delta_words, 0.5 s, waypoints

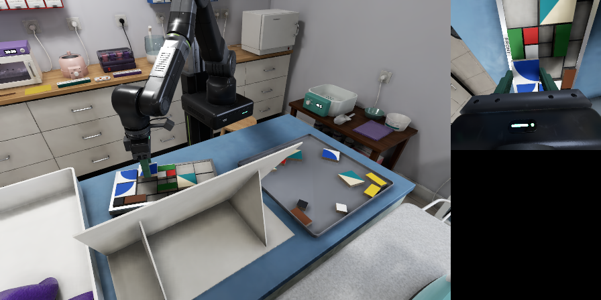R -241 488 585, 0 100 0, 24 0 -97, 56. Base. Camera 541, 0 58 81, 100 -1 0

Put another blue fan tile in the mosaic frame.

R left 5 down 1 near 1 cw 1 close 10 B500500500
